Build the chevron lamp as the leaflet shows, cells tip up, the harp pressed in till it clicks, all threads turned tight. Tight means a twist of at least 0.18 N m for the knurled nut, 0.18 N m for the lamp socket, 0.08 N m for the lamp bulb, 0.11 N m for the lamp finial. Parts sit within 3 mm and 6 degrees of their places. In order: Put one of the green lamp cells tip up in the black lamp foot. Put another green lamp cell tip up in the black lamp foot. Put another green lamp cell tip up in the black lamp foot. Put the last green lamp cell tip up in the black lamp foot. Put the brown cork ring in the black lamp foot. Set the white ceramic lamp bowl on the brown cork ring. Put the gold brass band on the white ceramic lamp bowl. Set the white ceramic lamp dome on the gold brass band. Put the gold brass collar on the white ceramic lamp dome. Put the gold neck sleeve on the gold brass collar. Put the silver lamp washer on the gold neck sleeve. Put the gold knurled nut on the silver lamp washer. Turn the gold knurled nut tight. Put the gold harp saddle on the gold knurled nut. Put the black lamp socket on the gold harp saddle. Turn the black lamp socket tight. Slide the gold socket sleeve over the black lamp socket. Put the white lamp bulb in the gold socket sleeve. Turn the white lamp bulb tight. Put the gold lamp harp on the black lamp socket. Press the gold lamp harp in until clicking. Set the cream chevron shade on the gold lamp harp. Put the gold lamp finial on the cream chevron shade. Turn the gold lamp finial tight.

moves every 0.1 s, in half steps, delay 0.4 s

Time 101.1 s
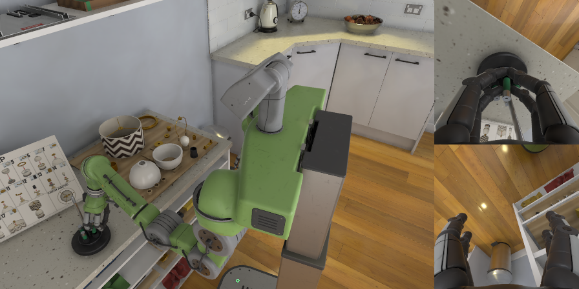C537 R536766551500600499407500462126t518426647i518574647m482574647r482426647e537719476 L384722422482597482488480403000t518506646i518493646m482487647r482513647e454694395

Re500502500 L501498492522500498500e502504475
L499498486528500497500e502510467
L499500486528500497500e503514469
L500502488518500497500
L499504492
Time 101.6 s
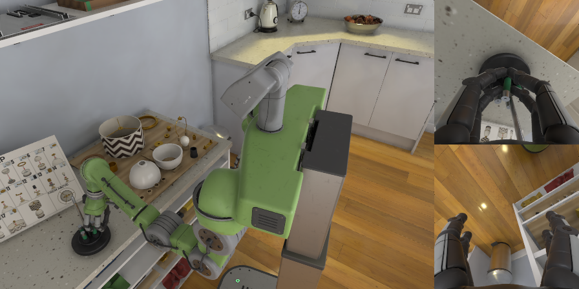C537 R536766551500600499407500462126t518426647i518574647m482574647r482426647e537719476 L384723422483598489487487402000t518506646i518493646m482487647r482513647e455693392

hold
hold
L502498498
hold
hold
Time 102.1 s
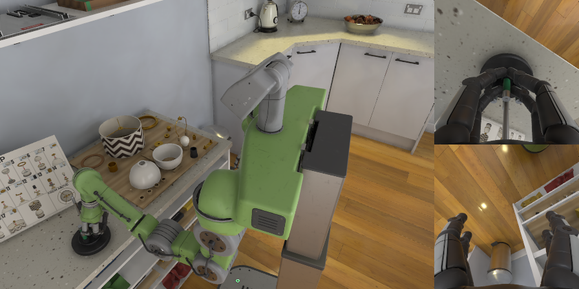C537 R536766551500600499407500462126t518426647i518574647m482574647r482426647e537719476 L384724420485599502487500401000t518506646i518493646m482487647r482513647e455696388

L502510498
L502520498i500503499
L502516498t500502499i500499499m500503498r500497498
Lt500509500i500491500m500497499r500502499
Lt500514501i500487501m500493500r500506500
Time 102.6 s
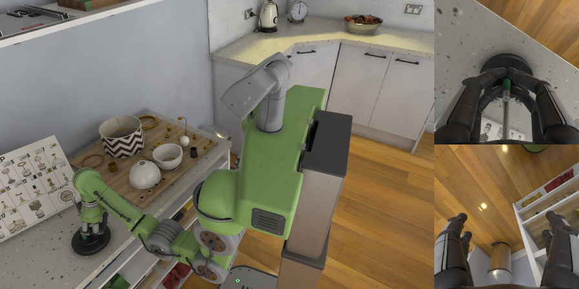C537 R536766551500600499407500462126t518426647i518574647m482574647r482426647e537719476 L384725420485599502487500401000t518506646i518493646m482487647r482513647e456696387

Li500488501m500493500r500506500
Lt500506500
Lt500501500i500498500m500498500
hold
hold
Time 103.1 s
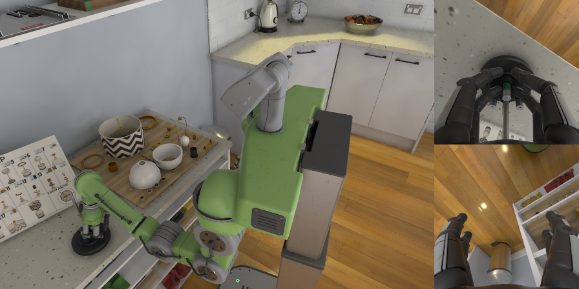C537 R536766551500600499407500462126t518426647i518574647m482574647r482426647e537719476 L384727420485599502487500401020t518519647i518482646m482482647r482518646e456698387

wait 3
L500500498
hold
L500498500
hold
hold
L508476497
L517454495t500502500i500498500m500498500r500502500
L528452489
L540466483
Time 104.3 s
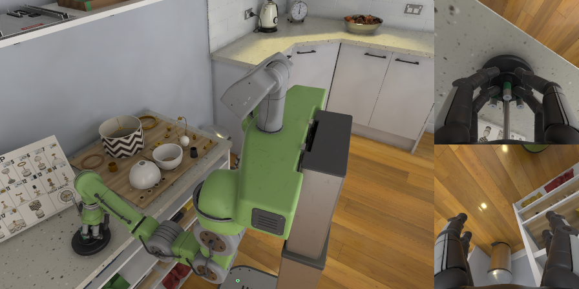C537 R536766551500600499407500462126t518426647i518574647m482574647r482426647e537719476 L384727421485599502487500401024t518520647i518480646m482480646r482520646e456697387

Re500502500 L545482478e541482478
Re500504500 L544494476e543490478
Re500504500 L540502476e539500479
L537506481
L522502488
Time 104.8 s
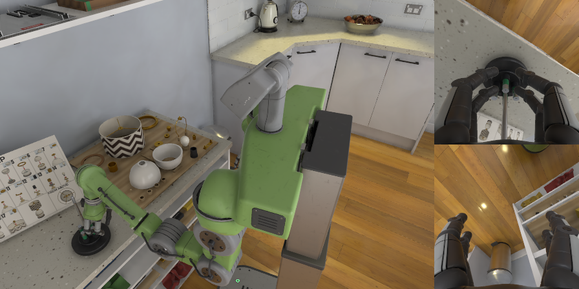C537 R536766551500600499407500462126t518426647i518574647m482574647r482426647e537719476 L390718418484599503487500401027t518522647i518478646m482478647r482522646e462692385

hold
L502500498500500500500
hold
hold
hold
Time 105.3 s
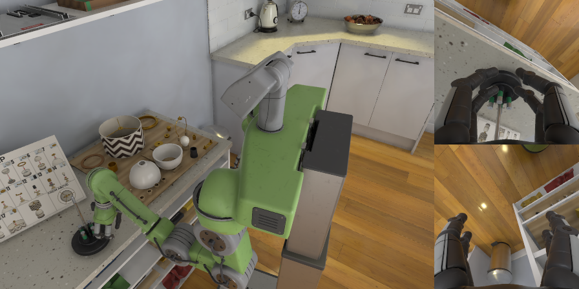C537 R536766551500600499407500462126t518426647i518574647m482574647r482426647e537720476 L399718414484599502487500401027t518522647i518478646m482478647r482522646e469693381

R502490498 L500490498
R502478498e499474496 L500478498e498480500
R500464498e500458498 L500466498e498466500
R500452500e500448498 L502454498e500454500
R502446498e500448498 L502446498e500446500
R502436498e500444500 L502436498e498438500
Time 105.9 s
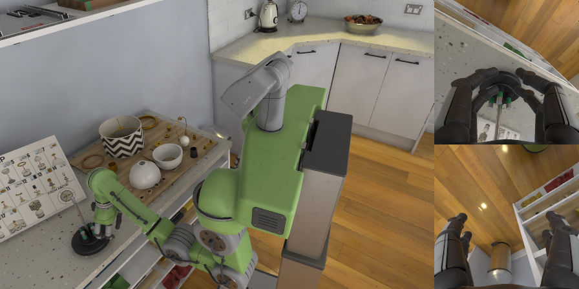C537 R536765551500600499407500462126t518426647i518574647m482574647r482426647e537718476 L398717414484599502487500401027t518522647i518478646m482478647r482522646e469691381

R500440498e500448500 L502442498e498444500
R500450500e500452500 L502450498e498452500
R502454500e500454500 L502456498e500456500
R502454500e500454500 L502454498e500454500
R502452498e500454498 L502452498e498452500
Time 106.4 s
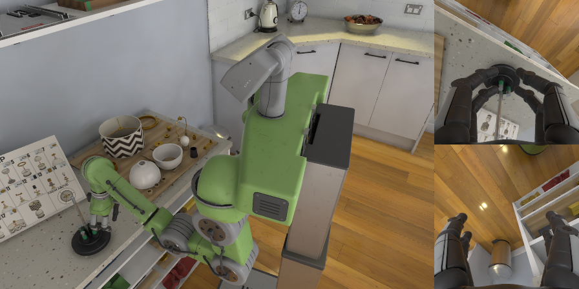C537 R536751551500600500407500462126t518426647i518574647m482574647r482426647e537704476 L398704414484599502487500401027t518522647i518478646m482478647r482522646e469677381

R502454498e500454498 L502454498e498454500
R500454498e500454498 L502454498e498456500
R500460498e500458498 L502460498e500460500
R502472498e500468498 L500472498e500470500
R502486498e500484498 Le500486500
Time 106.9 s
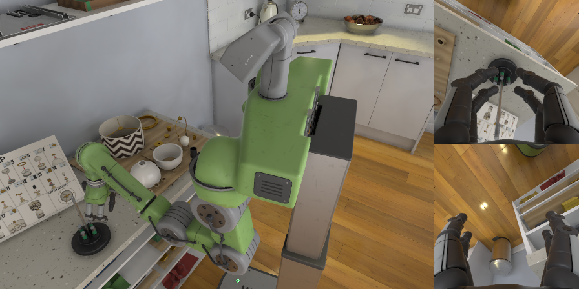C537 R536739551500600499407500462126t518426647i518574647m482574647r482426647e537691476 L399692414484599502487500401027t518522647i518478646m482478647r482522646e469665381

L502496498
hold
hold
hold
B501498500
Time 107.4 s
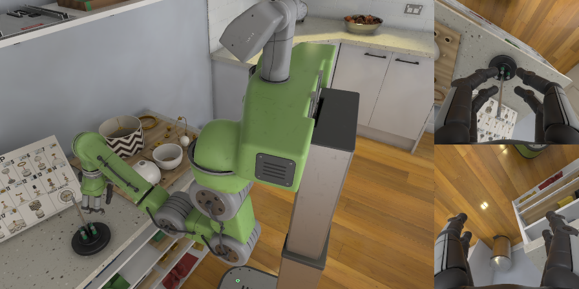C537 R536732551500600499407500462126t518426647i518574647m482574647r482426647e537685476 L398685414484599502487500401027t518522647i518478646m482478647r482522646e469659381

B504491500
B509480500
B514469500
B519459500
B523451500
B526446500
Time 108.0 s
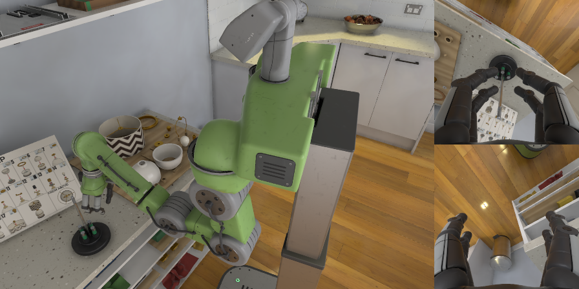C537 R536731552500600500407500462126t518426647i518574647m482574647r482426647e537685480 L398685416484599503487501401027t518522647i518478646m482478647r482522646e469659385

B527442500
B527441500
B527442500
B525445499
B523450499
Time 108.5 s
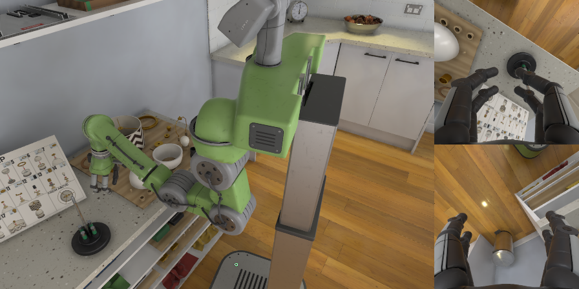C537 R535732580500600499407500462126t518426647i518574647m482574647r482426647e536685508 L397685443484599502487500401027t518522647i518478646m482478647r482522646e468659414

B519458500
B515467500
B510478500
B506489500
B502497496
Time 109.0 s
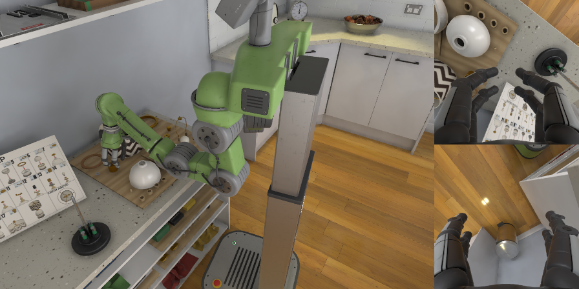C537 R534732612500600499407500462126t518426647i518574647m482574647r482426647e535685538 L396685476484599502487500401027t518522647i518478646m482478647r482522646e467658444

B500500487
B499501475
B500500463
B500500451
B500500441
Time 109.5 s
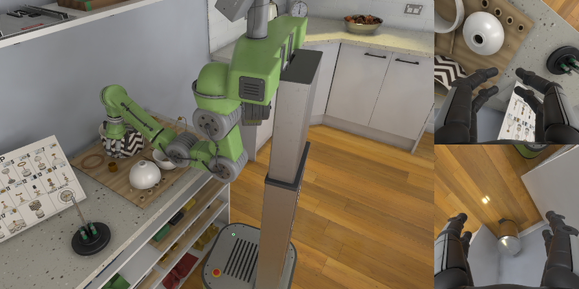C537 R535731620500600499407500463126t518426647i518574647m482574647r482426647e536685545 L396685485484599503486500401027t518522647i518478646m482478647r482522646e466659451

B500500434
B500500428
B500500423
B500500420
B500500419
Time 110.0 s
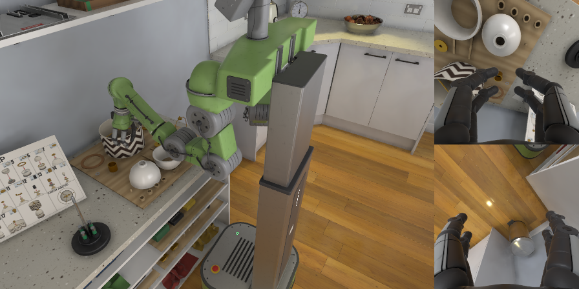C537 R559732618500600499402500479126t518426647i518574647m482574647r482426647e549685543 L400685508485599505470500405027t518522647i518478646m482478647r482522646e463658464

B500500421
B500500425
B500500430
B500500437
B500500446
